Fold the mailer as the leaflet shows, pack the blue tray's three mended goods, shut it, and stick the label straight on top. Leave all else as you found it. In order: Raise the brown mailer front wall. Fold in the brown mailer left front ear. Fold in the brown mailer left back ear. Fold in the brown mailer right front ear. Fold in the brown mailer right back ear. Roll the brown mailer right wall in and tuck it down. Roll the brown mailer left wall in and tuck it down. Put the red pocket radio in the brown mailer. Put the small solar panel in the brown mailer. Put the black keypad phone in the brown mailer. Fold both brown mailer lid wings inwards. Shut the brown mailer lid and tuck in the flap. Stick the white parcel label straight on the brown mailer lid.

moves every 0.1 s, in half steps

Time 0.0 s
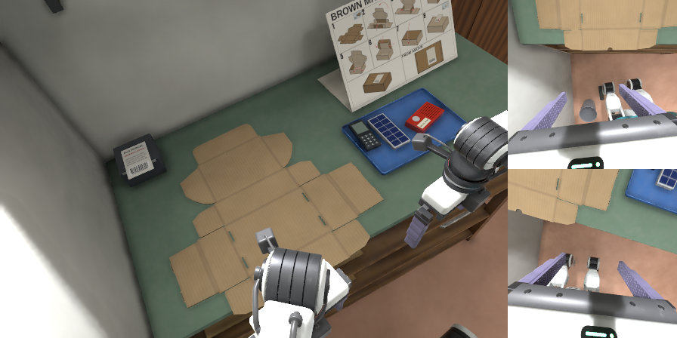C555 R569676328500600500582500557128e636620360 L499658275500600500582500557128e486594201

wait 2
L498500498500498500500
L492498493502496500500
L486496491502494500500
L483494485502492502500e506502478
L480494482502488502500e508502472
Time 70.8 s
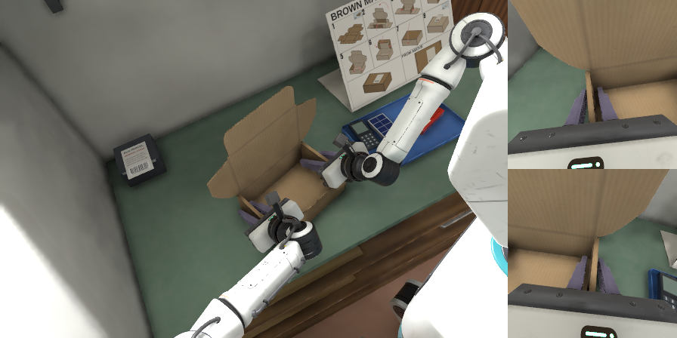C555 R508701394445559559574501568026e590615393 L466700357447559561576500565027e458639259

hold
hold
R502498502502500500500 L496496499502500500500
R506468499494500491500 L500464492492500491500
R507438494487500486500 L508430488485500487500e501438485
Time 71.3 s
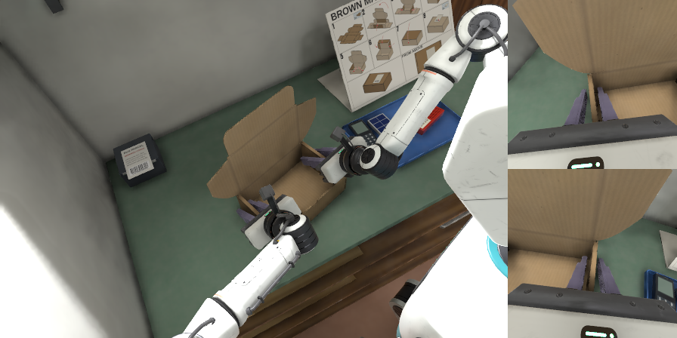C555 R509696394449565556574499568026e592611393 L466695356450565558576500565027e458636257

R512430487480500482500 L519420482479500480500e506428491
R513436485475500477500 L518428480475500477500e509436492
R514440481472502475500 L517434474472500475500e509448492
R523446481472502475500 L510446461472498475500e507460486
R536454488472500475500 L495462446472498475500e503476475
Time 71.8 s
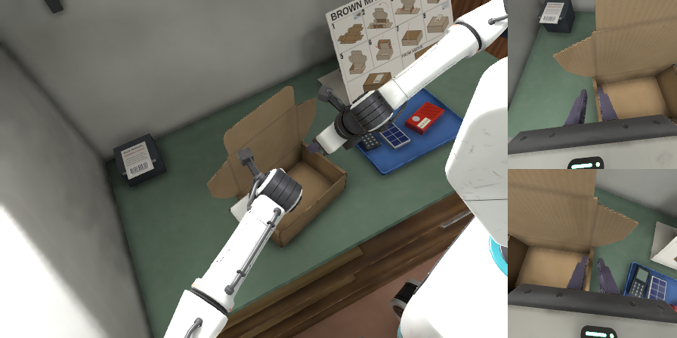C555 R514679389466586538574500567026e603598390 L469678347466586538575500566027e459620254

R550468496472500475500 L481478437472500473500e499490467
R558480504472502475500 L472486434472500473500e500494469
R561488508472502473497 L470490433470498476497
R563490509472500473500 L470490433470498476500
R563490509472500475500 L472490432472500475500
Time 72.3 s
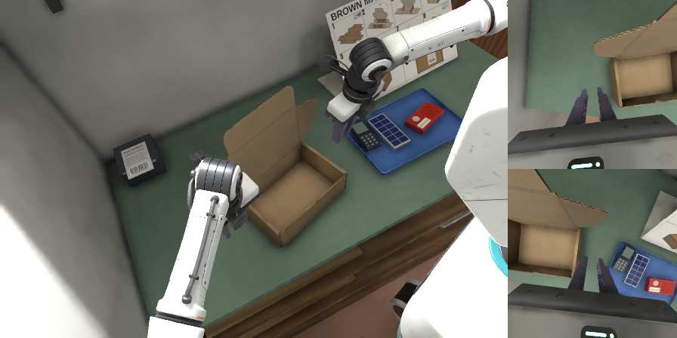C555 R531674390488598513574500567023e612600393 L461673329489599513575499566024e459618246

R561490510472502475500 L472490432472500475500
R547492509479502480500 L479494449478500482500
R524498505490500490500 L489498476488500492500
hold
hold
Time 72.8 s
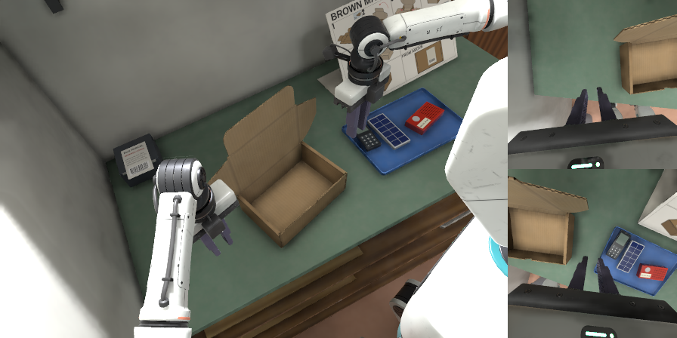C555 R539672392499600500575501567023e614603395 L458672320500600500575500566024e459619245

hold
R532504518502506498540e527498502
R563506536502514498540e559502506
R565506535502524500540e562506505
R551506528502534500540e549506502
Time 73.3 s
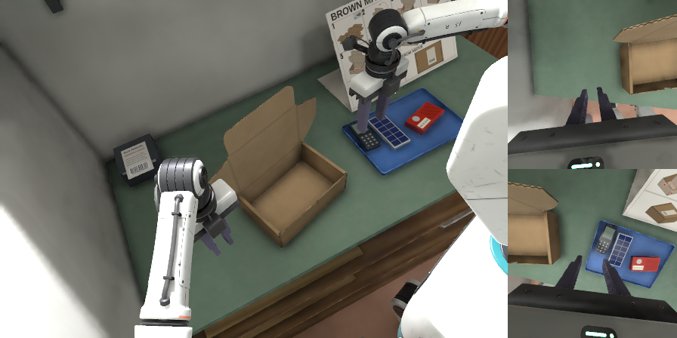C555 R550674398500600501583499556061e624603396 L458672320500600500575500566024e459618246

R544506525502536500521e543506499
R544504525504536499500
R546504525504538499500
R546504525502538500500
R544506525502536500500
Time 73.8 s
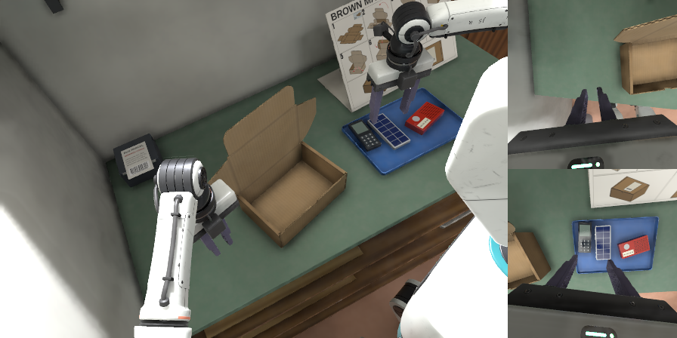C555 R561675404501600503597499526071e636605395 L458672320500600500575500566024e459619246

R544506525502536498500
R546504525504536497500e535524501
R547504527504536499500
R546506525502538500500
R544504525502538500500
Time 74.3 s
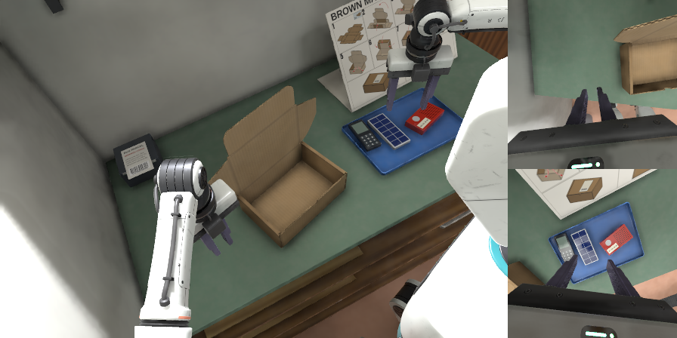C555 R575676412503600505599498487071e646611395 L458672320500600500575500566024e459619246

R544504525504536499500
R544506525504536499500
R546506525504536499500
R544506525502536500500
R542510524502536498500
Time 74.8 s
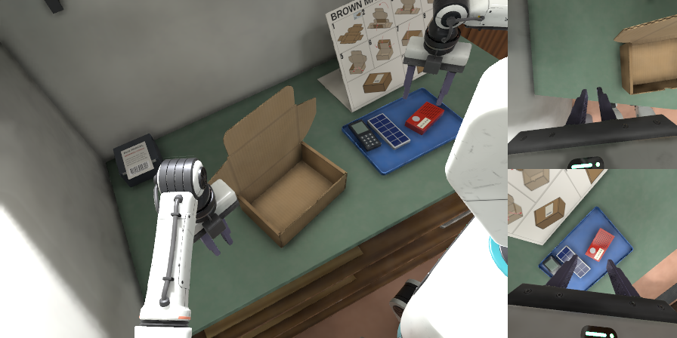C555 R588678419505600506589499454071e655617393 L458672320500600500575500566024e459619246

R542518524504538497500
R535528521504538499500
R528538515504534499500
R516548507502526500500e509528502
R507548503502518500500e503530505
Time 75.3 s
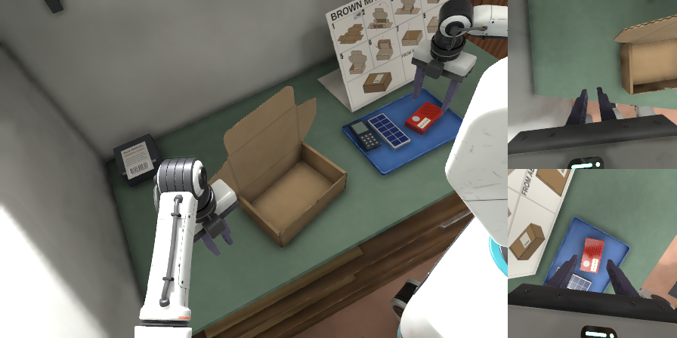C555 R595686423507599507572499430071e660623392 L458672320500600500575500566024e459619246

R502532502502510500500
R500512502500504500500
R500502500
R500502500
hold
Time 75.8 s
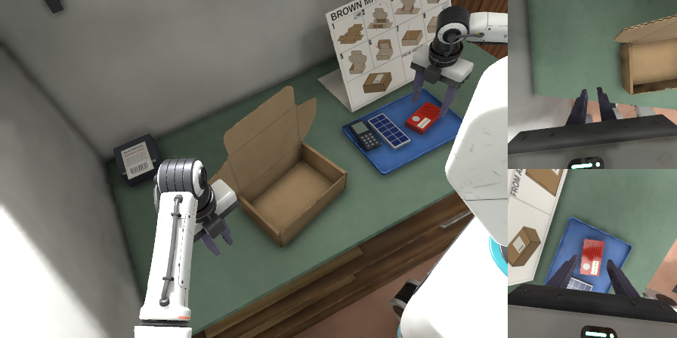C555 R595691423508599507568499427071e660626393 L458672320500600500575500566024e459619246

hold
hold
R498522498
R496542499
R498550498500502500500
R500546500
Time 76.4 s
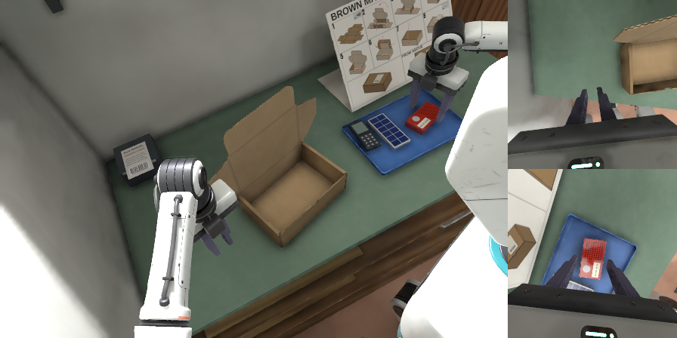C555 R595698423508599507568499426071e660627393 L458672320500600500575500566024e459619246

R500538500
R500528500
R500514498
hold
R500500500
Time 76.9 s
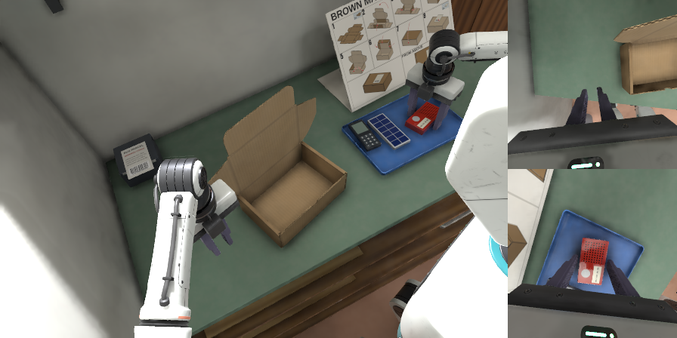C555 R595704423508599507567500426071e660629393 L458672320500600500575500566024e459619246

R500500500500500500460
R500500500500500500460
R500500500500500500460
hold
R500500500500500500460
R500500500500500500490
R500500500500500500490
R500500500500500500490
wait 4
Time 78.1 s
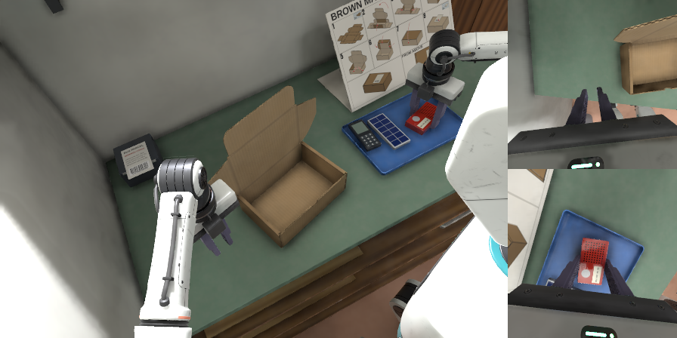C555 R595704423508599507567500426057e660629393 L458672320500600500575500566024e459619246

R500452500
R498406500500498500500
R493390495500488500500
R481398490500476498500
R452426477500468498500
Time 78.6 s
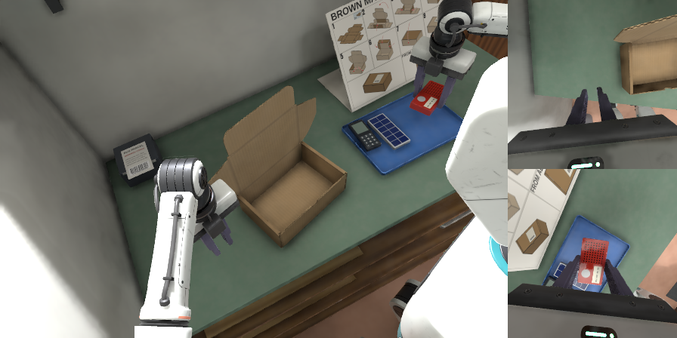C555 R591681421507599508576500435057e659624393 L458672320500600500575500566024e459619246

R425456463500464500500
R411480453500462500500
R406492450500462500500
R404496451500462502500e427468513
R404496451498462502500e424468508
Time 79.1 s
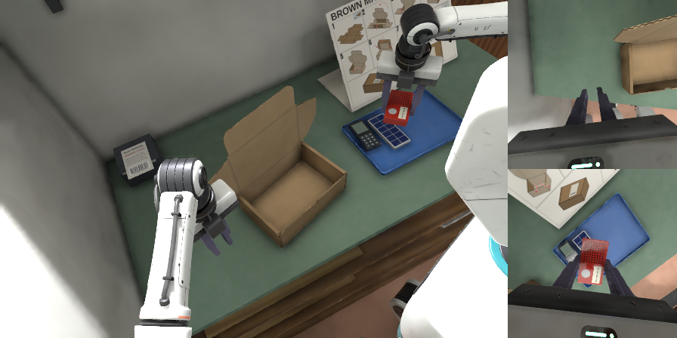C555 R566677409504599510594499466057e641614398 L458672320500600500575500566024e459619246

R404496451498462502500e419472505
R404496451500462502500e417478503
R404496451500462502500e412482498
R406496452500462502500e413486494
R406496450500462502500e414492489
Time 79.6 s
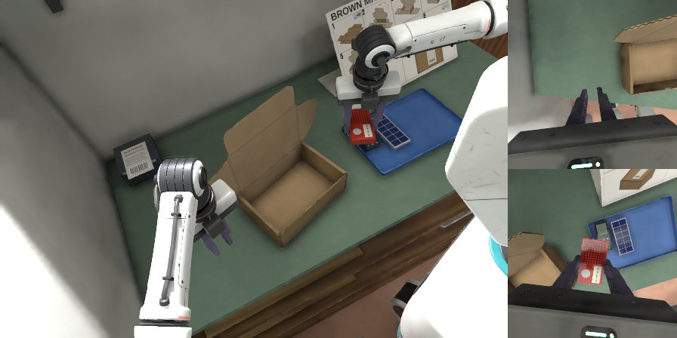C555 R542676396501599511600499499057e617608398 L458672320500600500575500566024e459619246

R406496450500462502500e413494484
R407496446500462502500e413494477
R410498443498462500500e417498474
R414498438498462502500e418502470
R415500436500462502500e421504465
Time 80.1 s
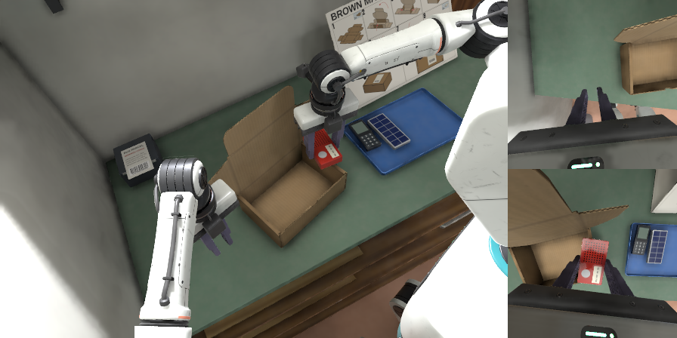C555 R517675381497600509594499535057e592607391 L458672320500600500575500566024e459619246

R417498434500462502500e422504459
R418498431500462502500
R418500429500464502500
R421504433500468502500
R433530445500480502500
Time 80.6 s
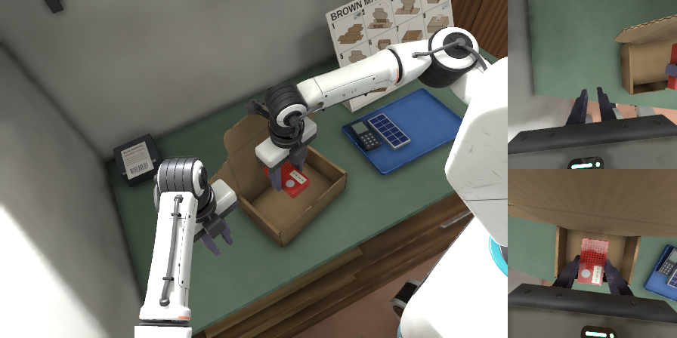C555 R492676360494600508575499566057e571610378 L458672320500600500575500566024e459619246

R449558460
R471586479
R489598496
R500590502
R500570502
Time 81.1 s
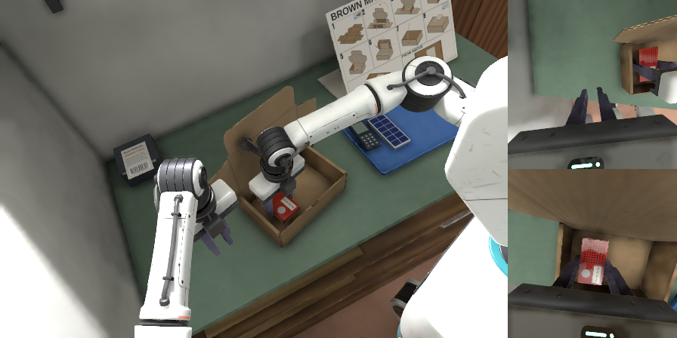C555 R487699357493599508574500567057e563622374 L458672320500600500575500566024e459619246

R500548502
R500530500500500500513
R500514502
R500504500
hold
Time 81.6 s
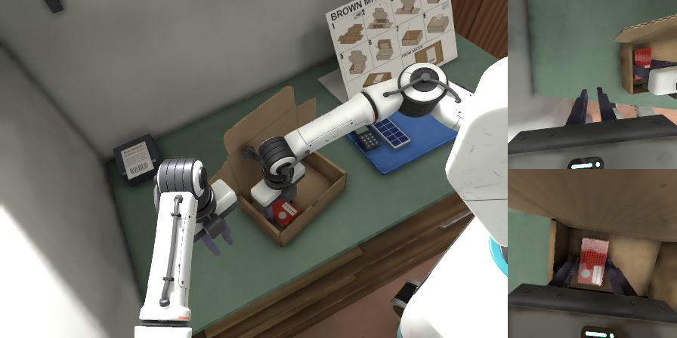C555 R487705357493599508574500567070e562626375 L458672320500600500575500566024e459619246

hold
hold
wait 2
R502454500e505470497
R502410500
R502392498
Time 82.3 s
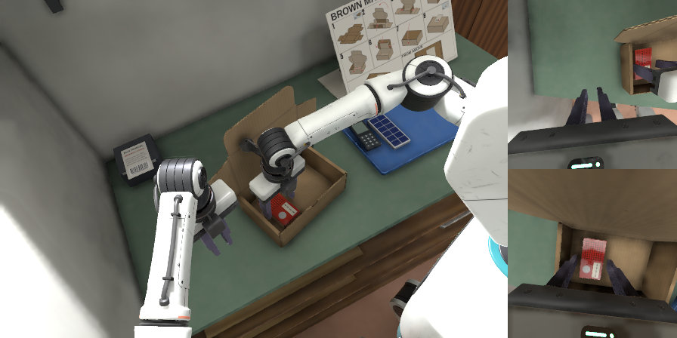C555 R487695357493599508574500567070e563620374 L458672320500600500575500566024e459619246

R506398501
R524416517
R544438536500502500496
R562466554500504500500
R575490564500506498500
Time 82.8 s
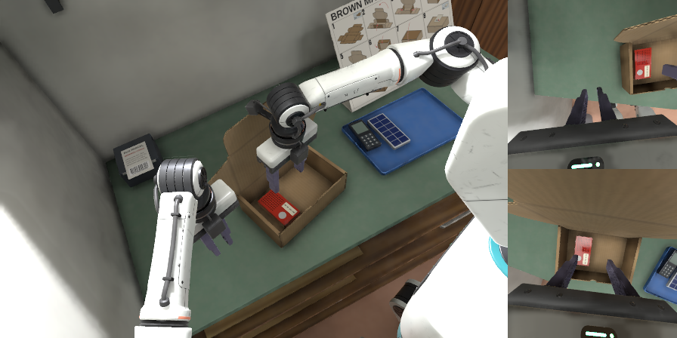C555 R496675364492599508575500566070e573610380 L458672320500600500575500566024e459619246

R580500569500508498500e577490555
R580500569500510498500e580492549
R581500567500510498500e581498544
R583502564500508498500e584502540
R585502562500508498500
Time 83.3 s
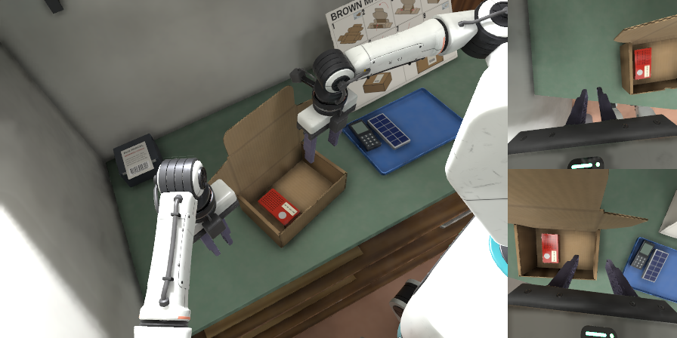C555 R519675382493599508580500560066e596609394 L458672320500600500575500566024e459619246

R586504560500510498500
R590504557500510498500
R591504553500508498500
R592504550502508498500e592512509
R592504550502510498500e591512503
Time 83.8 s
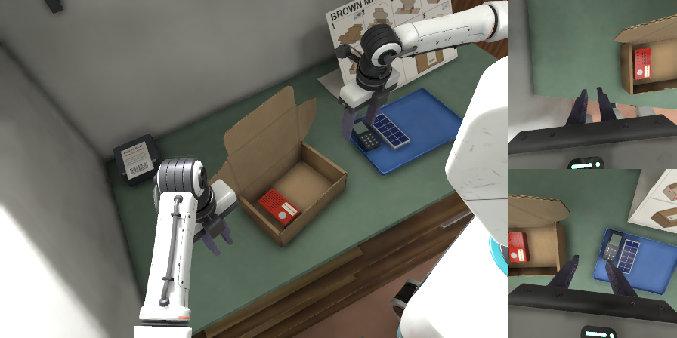C555 R543676397494599509585500553066e622613400 L458672320500600500575500566024e459619246

R592504548500510498500e590520500
R592508548500508498500e587526496
R586524547500508498500e580532493
R576540541500508498500e569532490
R548556527500506498500e544534495
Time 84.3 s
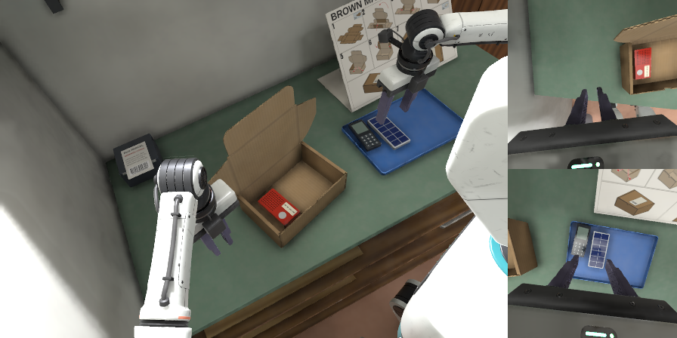C555 R568682410495599509589500546066e645620398 L458672320500600500575500566024e459619246

R519558510e518526500 L500500500
R505542503
R502518500502500500500
R500504500
R500502500
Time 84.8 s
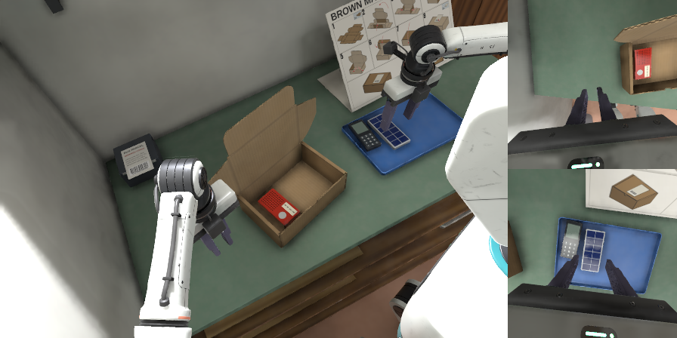C555 R570690411495599510589500545066e648624398 L458672320500600500575500566024e459619246

hold
hold
hold
R496512511
R492526520
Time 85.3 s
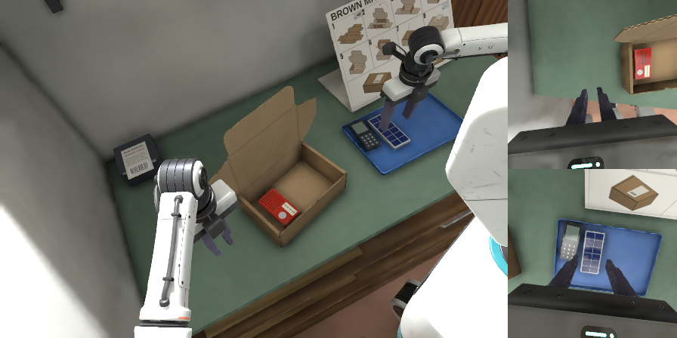C555 R570692413495599510589500545066e648625398 L458672320500600500575500566024e459619246

R492536518
R495536513
R497536507
R498536502
R500530500
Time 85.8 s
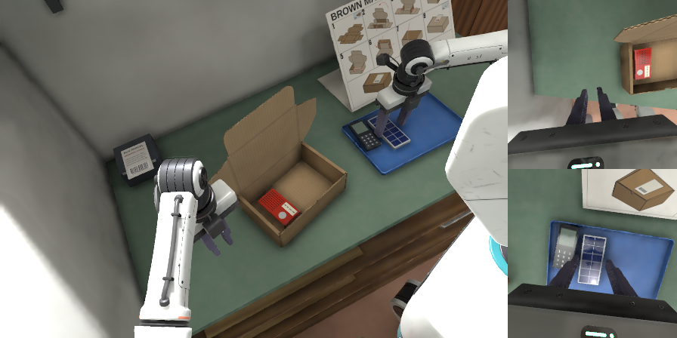C555 R568702416496599510589500545066e646628400 L458672320500600500575500566024e459619246

R500520498
R502510500
hold
R500500500
R498500500500500500460
R498500500500500500460
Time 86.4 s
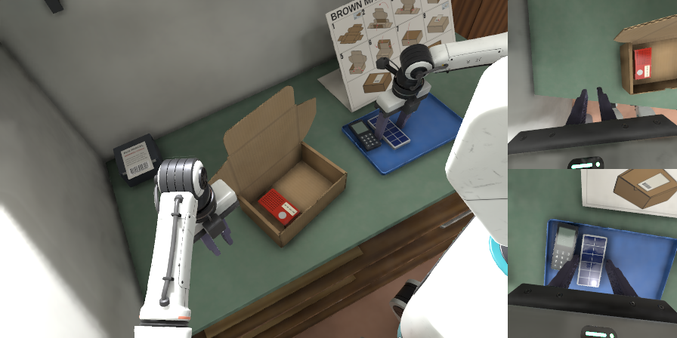C555 R568704415496599510589500545066e646628400 L458672320500600500575500566024e459619246

R500500500500500500460
R500500500500500500460
R500500500500500500490
R500500500500500500490
R500500500500500500490
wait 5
R500452500
R500404498e503468493
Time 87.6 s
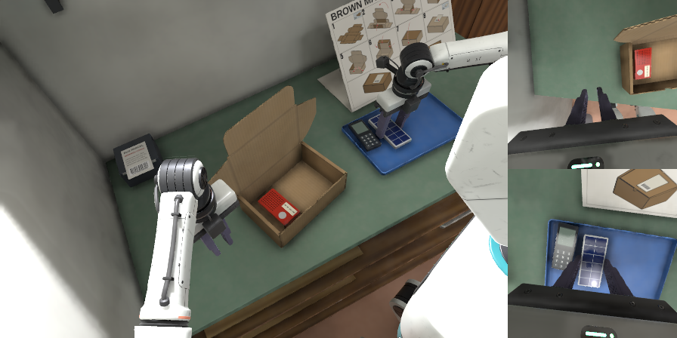C555 R568701416495599510589500545055e646628399 L458672320500600500575500566024e459619246

R496388491500494500500e498458492
R492398479500488498500
R475428450500484498500
R459462421500480500500
R450484406500480500500
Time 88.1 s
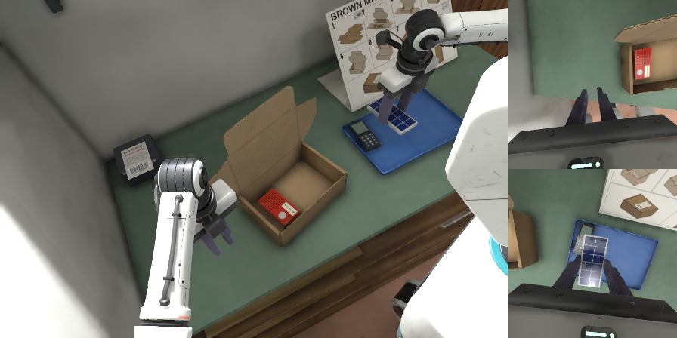C555 R563678405494599510584499555055e642618399 L458672320500600500575500566024e459619246

R445494405498480500500e444472504
R433500414498482500500e427470503
R419498427498484500500e412472500
R407496444498490500500e401478496
R399496456e398480489
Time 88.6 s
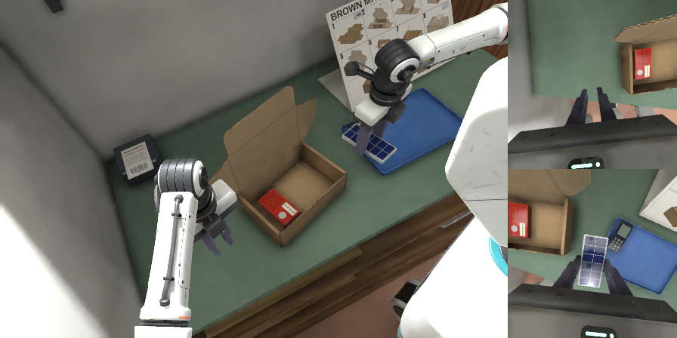C555 R543677383494599508574499567055e619611399 L458672320500600500575500566024e459619246

R397496464e396484481
R393494469e399490474
R391494470e399494466
R396500471
R409522476
